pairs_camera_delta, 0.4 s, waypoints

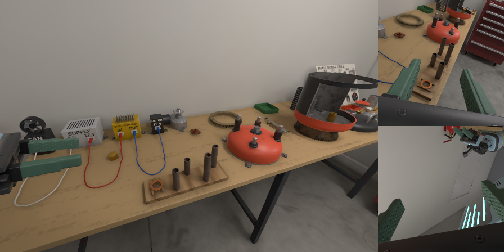R 272 -29 116, -93 -12 35, -30 80 -53, 110. L -225 49 292, 79 -6 61, 58 38 -72, 57. Base. Camera 435, 0 -86 -50

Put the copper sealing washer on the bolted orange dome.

R: position x=+0 y=+0 z=+0 | L: position x=+80 y=+74 z=+122 rotation rx=-10.5 ry=-7.5 rz=+13.3
